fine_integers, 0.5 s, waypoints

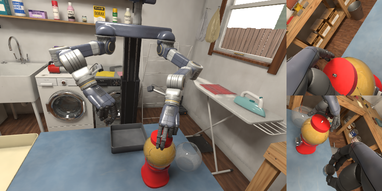R 644 -220 1134, 0 0 -100, 60 80 0, 18, tips 15 30 124, 24 67 125, 6 61 125, -10 43 56, -22 42 51. L 691 5 1061, 0 0 -100, -88 47 0, 96, tips 15 12 123, 23 -106 124, 6 -106 125, -10 -40 67, -21 -39 59. Base. Camera 1120 -219 1468, -87 25 -43, 24 97 9
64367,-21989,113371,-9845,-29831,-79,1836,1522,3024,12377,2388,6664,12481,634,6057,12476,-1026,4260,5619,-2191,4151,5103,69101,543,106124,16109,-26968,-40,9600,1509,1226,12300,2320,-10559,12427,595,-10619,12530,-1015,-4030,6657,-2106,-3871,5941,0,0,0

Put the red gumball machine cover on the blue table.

64359,-21998,113404,-9847,-29833,-67,330,1763,4746,11817,2184,5447,12154,618,5558,12264,-1061,4210,5578,-2131,4083,5121,69093,573,105787,16118,-26970,-27,9600,1504,1200,12308,2260,-10566,12423,550,-10620,12530,-1020,-4044,6613,-2073,-3870,5940,0,-1,-2
